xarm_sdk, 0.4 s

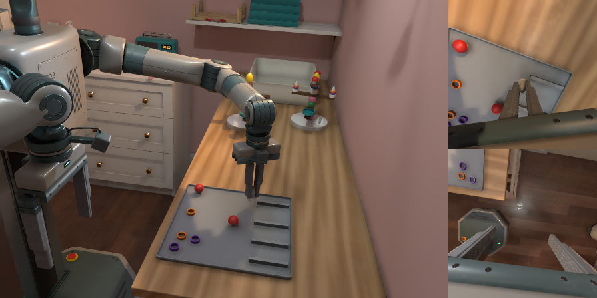R 343 -410 226, 0 0 -100, 0 -100 0, 128. L 656 48 57, 0 0 -100, 88 48 0, 15. Base. Camera 685 -894 698, -11 88 -47, 99 16 5
right.set_servo_cartesian([342.9, -410.1, 226.4, -179.9, 0.1, 0.0])
right.set_gripper_position(850)
left.set_servo_cartesian([656.2, 48.0, 57.3, 179.9, 0.4, 118.4])
left.set_gripper_position(97)
base.move(0.0, 0.0, 0.0)

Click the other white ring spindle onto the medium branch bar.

right.set_servo_cartesian([342.9, -410.2, 226.4, -180.0, 0.1, 0.0])
left.set_servo_cartesian([656.1, 161.4, 94.1, 180.1, -0.2, 112.0])
left.set_gripper_position(0)
base.move(-0.1, 0.0, 0.0)
